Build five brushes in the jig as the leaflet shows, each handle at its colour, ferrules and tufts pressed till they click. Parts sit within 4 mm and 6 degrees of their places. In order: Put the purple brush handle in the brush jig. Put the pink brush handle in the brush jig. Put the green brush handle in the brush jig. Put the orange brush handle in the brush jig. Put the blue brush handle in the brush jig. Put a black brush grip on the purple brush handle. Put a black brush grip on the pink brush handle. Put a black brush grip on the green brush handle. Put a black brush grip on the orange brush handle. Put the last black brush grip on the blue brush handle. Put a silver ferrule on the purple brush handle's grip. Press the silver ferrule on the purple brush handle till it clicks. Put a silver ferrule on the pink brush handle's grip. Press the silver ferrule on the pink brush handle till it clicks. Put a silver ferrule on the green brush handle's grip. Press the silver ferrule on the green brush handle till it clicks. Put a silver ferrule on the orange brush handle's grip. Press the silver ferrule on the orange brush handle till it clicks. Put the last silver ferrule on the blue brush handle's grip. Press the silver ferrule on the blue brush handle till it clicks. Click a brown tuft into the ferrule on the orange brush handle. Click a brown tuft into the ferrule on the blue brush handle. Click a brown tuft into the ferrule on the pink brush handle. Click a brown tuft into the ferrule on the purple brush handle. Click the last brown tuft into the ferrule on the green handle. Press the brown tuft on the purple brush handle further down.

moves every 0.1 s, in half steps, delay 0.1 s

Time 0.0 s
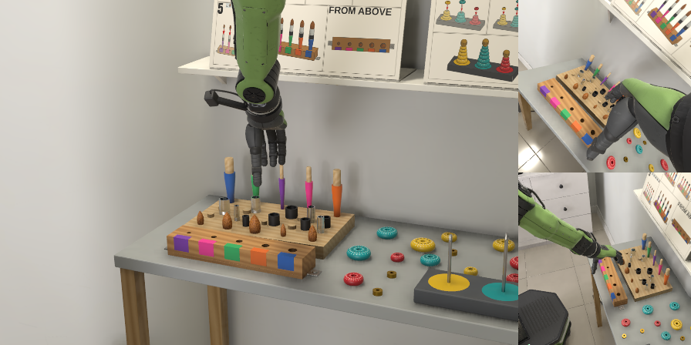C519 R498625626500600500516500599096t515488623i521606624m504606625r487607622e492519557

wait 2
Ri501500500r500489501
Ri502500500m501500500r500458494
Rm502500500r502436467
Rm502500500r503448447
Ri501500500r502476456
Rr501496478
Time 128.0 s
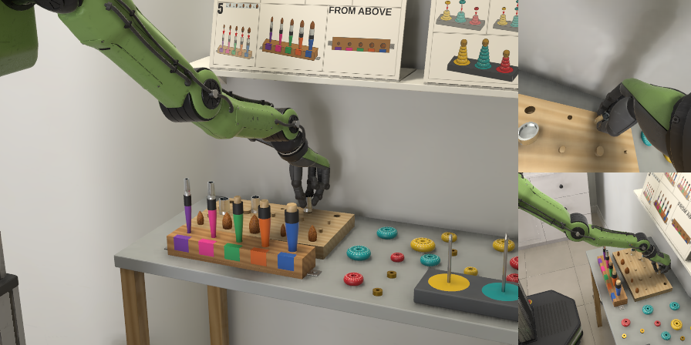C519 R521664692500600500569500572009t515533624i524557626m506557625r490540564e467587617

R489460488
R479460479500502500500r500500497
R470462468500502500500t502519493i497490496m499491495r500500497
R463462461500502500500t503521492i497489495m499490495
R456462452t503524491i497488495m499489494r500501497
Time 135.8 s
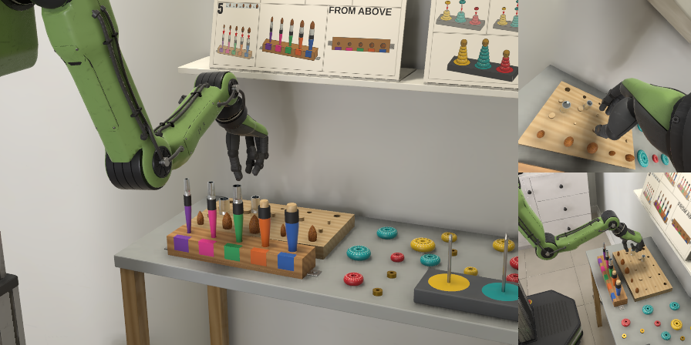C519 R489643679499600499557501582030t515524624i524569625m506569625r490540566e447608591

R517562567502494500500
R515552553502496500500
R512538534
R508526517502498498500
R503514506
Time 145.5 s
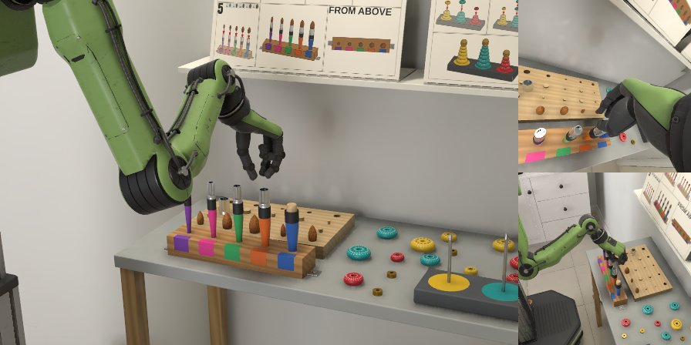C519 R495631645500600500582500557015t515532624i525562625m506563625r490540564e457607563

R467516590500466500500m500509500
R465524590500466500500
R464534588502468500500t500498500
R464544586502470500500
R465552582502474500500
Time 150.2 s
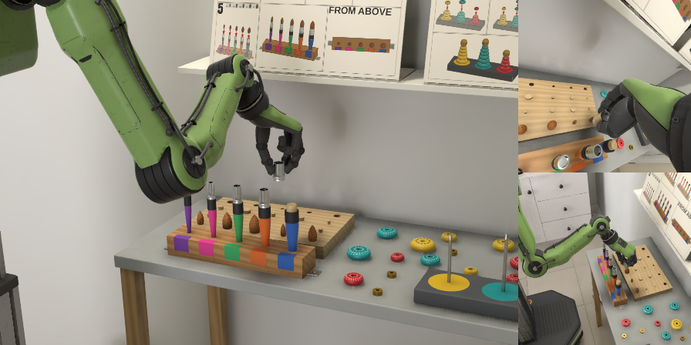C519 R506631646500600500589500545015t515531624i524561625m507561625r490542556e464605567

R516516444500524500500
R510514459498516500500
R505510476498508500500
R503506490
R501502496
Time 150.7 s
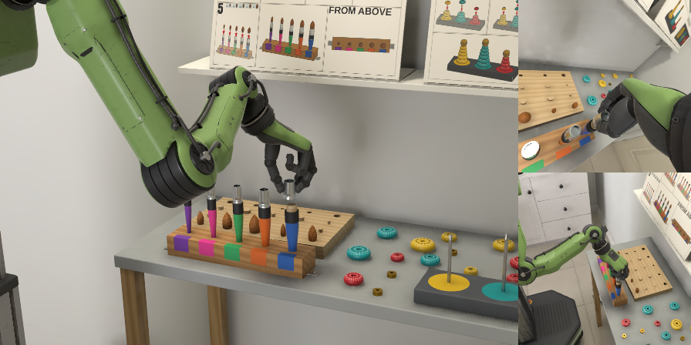C519 R510635632500600500596500527015t515531624i524561625m507561625r490542556e467601555

hold
hold
R500500500
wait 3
R502502500
R504506503
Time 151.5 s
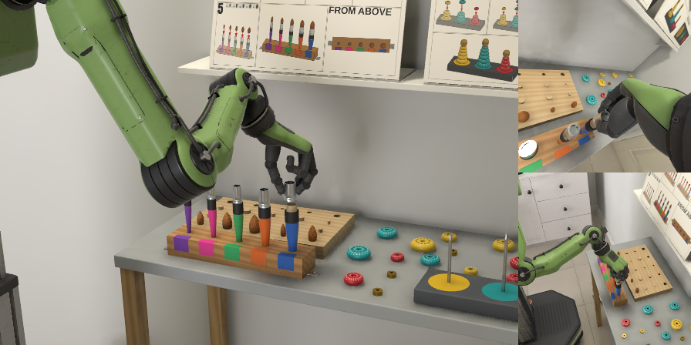C519 R510636632500600500596500527015t515531624i524561625m507561625r490542556e467601554

R504508503
R502510500500498500500
R500510500
R498512500500496500500
R498512500500496500500
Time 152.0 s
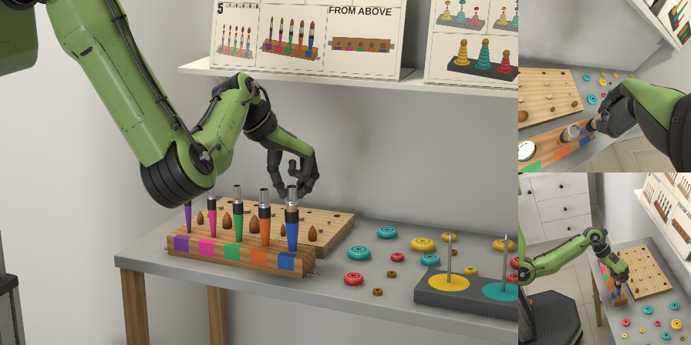C519 R511638632500600500596500528015t515531624i524561625m507561625r490542556e467601554

R498512500500496500500
hold
hold
hold
Rt502511497i499494498m499494498
Rt501500500i500499500m500499500
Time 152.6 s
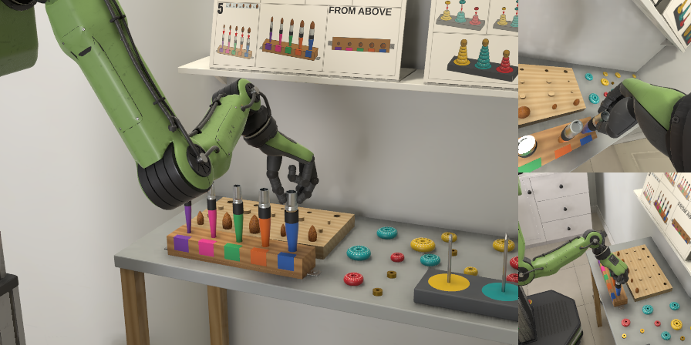C519 R511640632500600500595500531015t515531624i524561625m507561625r490542556e466601553

Rt500499500i500502500m500502500
R500498500t499498500i500503500m501503500
Rt499497500i500504500m500504500
R500496500t500495500i500507500m500507500r500499502
R498480500500506500500t500496500i500505500m500505500r500499505
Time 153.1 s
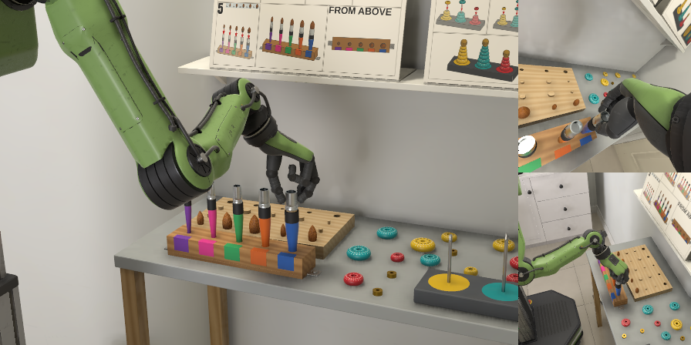C519 R511640632500600500595500531021t515528624i524564626m507564626r490542556e466601553

R498464500500510500500t500506500i500494500m500494500r500498509
R498472500500508500500t500506500i500494500m500494500
R500488500500504500500t500506500i500493499m500494499
R500496500t500505500i500493499m500494499
hold
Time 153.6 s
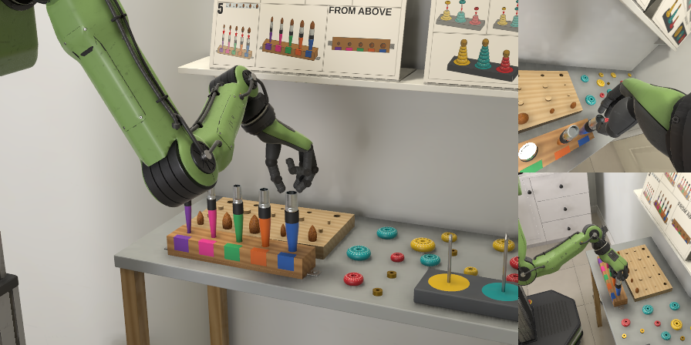C519 R510634632500600500597500525017t515530624i524562626m507562626r490540565e468601555

R500502502t500504500m500495500
Rt500504500i499496500m500495500
R500502500t500504500i500496500m500495500
R500502500t500505500i500496500m500495500
R500506500500498500500t500505500i500496500m500496500
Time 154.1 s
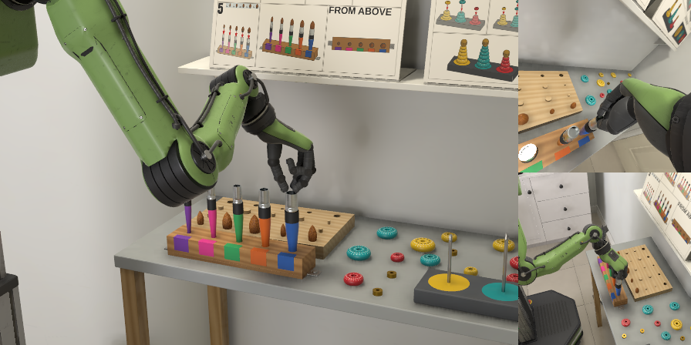C519 R510635632500600500597500525003t515536624i524555625m507554625r490540566e468601555

R498510500500496500500t500505500
R498516500500494500500t500502500i499500500
R496528497500492500500t501510497i499496499m499496498r500500499
R499538494498492502500t501517493i498492497m499493496r500500497
R501544492498494502500t502520492i498491497m499492496
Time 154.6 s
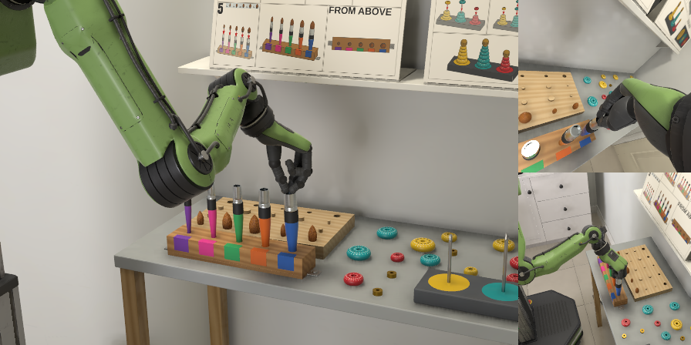C519 R510635633501600501596499529000t515539625i523552625m507550625r490540566e467601554

R503546490r500500497
R508542487r500500497
R512532487493506505500
R514520490493508505500r500501497
R513508492495510503500
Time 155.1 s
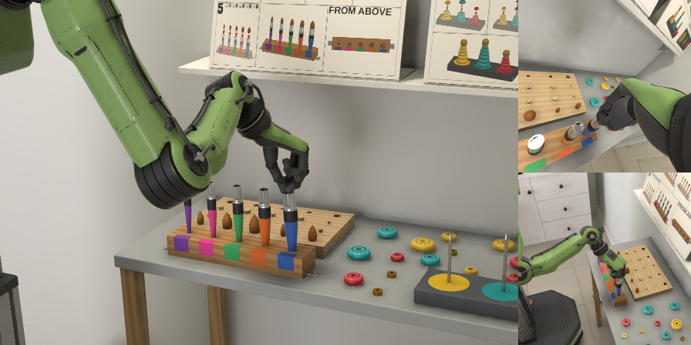C519 R509636633501600502595498532000t515543624i523549625m506548624r490540561e466601553

R511496491496510501500r500501497
R507494493
R503496496500502500500r500501498
R498498500r500501498
hold
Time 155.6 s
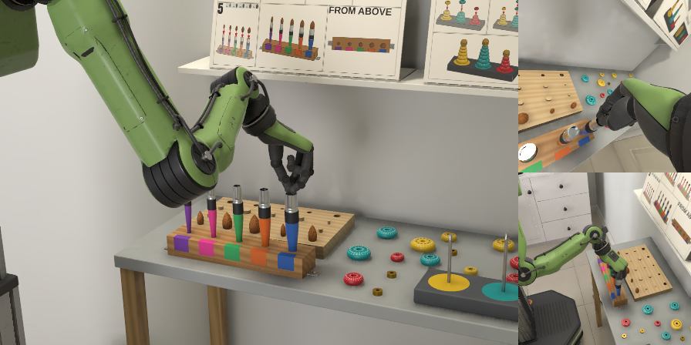C519 R511635632500600500597500526000t515543624i523550625m506549624r490542557e468601554

Rr500501499
hold
hold
R497488504t502514494i498494497m499495497r500500501
R496478512t501501498i500504500m500505500r500499504
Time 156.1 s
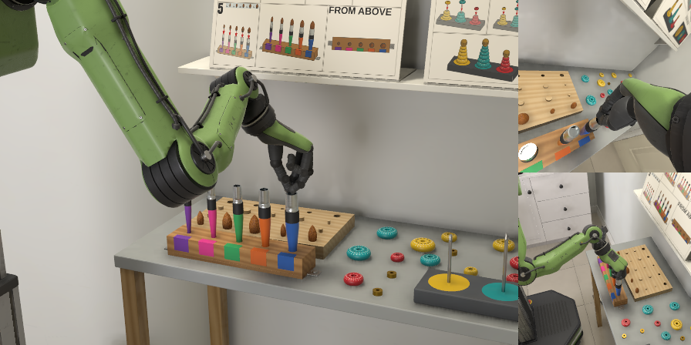C519 R510635632500600500597500526000t515543624i523550625m506549624r490543556e468601554

R490478531500490502500t500486500i501515501m500516501r500499505
R479484550498480502500t500493501i501506501m500508502r501497507
R471492563497472504500t500486501i501511500m500512501r500498507
R464502570497468504500t500489501i500510500m500510501r500499505
R458514571499466506500i499509499m500509499
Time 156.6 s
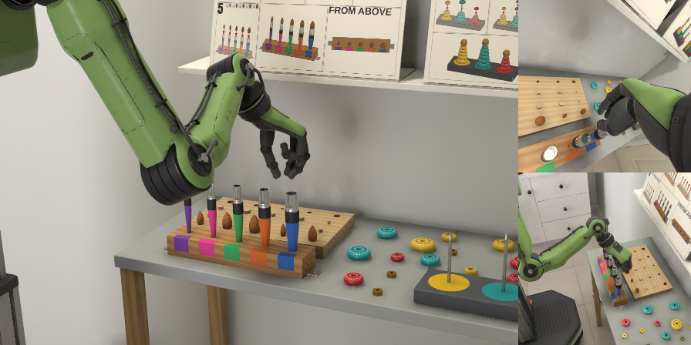C519 R506631642498600499592502538011t515534624i524560626m506560626r490540563e465604564

R452524568497466506500
R449532564497466506500m500501500
R447540561495466505500
R444548559495466505500
R442556553495466505500
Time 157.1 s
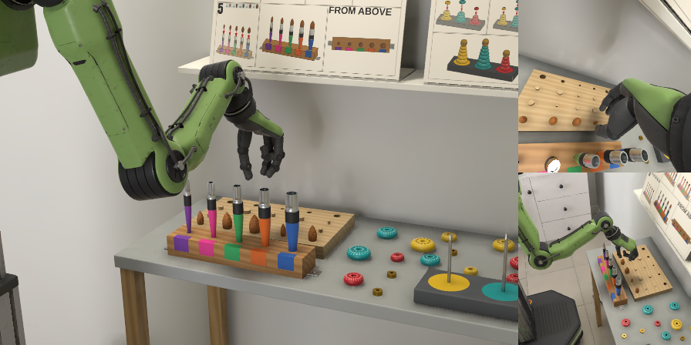C519 R494638660494600494575508566029t515525624i523569625m506569625r490540566e453608580

R445562545495468503500
R448562537497472504500
R460554527500480502500
R474542517500488502500
R487526506500494500500
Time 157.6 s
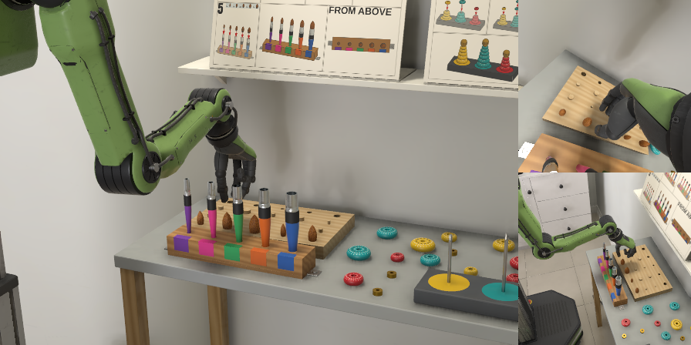C519 R480654671493599488554514583029t515524624i523569625m506569626r490540566e442610589

R494512503
R498506500
R498504500500500500500
hold
R500500500
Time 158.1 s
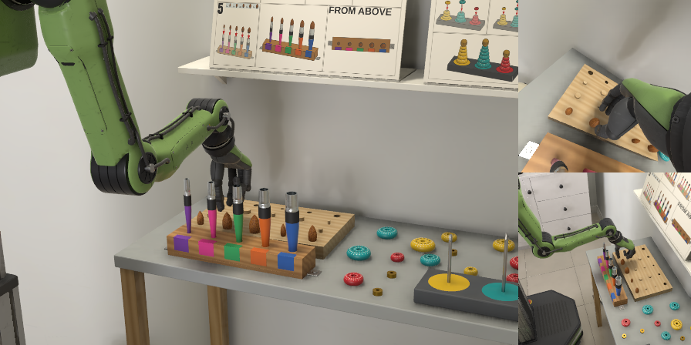C519 R478658672493599488551514585029t515524624i523569625m506569626r490540566e441610590

hold
hold
R500508500
R498518498
R498528498
R498534500500498500500t500505500i500497500m500495500
